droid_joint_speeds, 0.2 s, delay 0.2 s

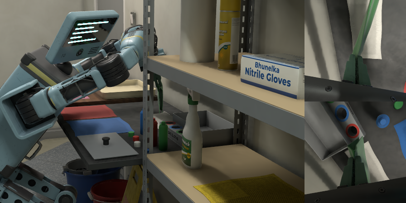R joints 154 8 -82 76 97 -101 159, 572 0 202, 27 1 -96, -96 -1 -27, 3. L joints 156 37 -85 93 -81 102 148, 573 193 200, 28 1 -96, -96 -1 -28, 3. Torso joints 201. Base. Camera 533 -1975 576, 1 98 -22, 100 0 1

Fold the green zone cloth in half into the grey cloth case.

[-0.03, 0.11, -0.03, -0.20, -0.10, -0.06, -0.52, 1.00, -0.03, -0.29, 0.01, -0.28, -0.05, -0.09, 0.19, 1.00, 0.000, 0.001, -0.002, 0.00]
